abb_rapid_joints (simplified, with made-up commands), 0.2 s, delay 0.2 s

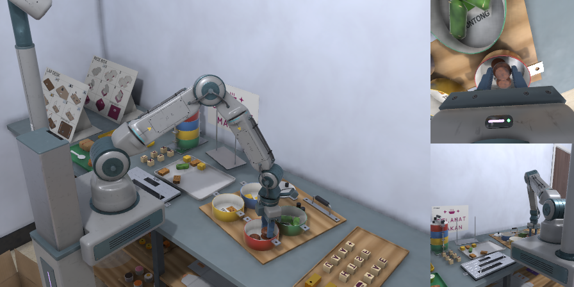R joints 27 54 -23 100 35 33 -41, 437 -359 52, 0 0 -100, -51 -86 0, 41. Torso joints 607. Base. Camera -634 -1107 1091, 64 60 -47, 69 -73 1
MoveAbsJ [26.7,54.1,-22.9,100.1,35.5,33.2,-40.8], v10, fine, tool0;
g_MoveTo 40.6;
Set_torso [606.5];
Set_base [0.0,0.0,0.0];

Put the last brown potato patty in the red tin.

MoveAbsJ [27.7,56.2,-21.5,99.5,36.2,31.2,-41.4], v50, fine, tool0;
g_MoveTo 40.1;
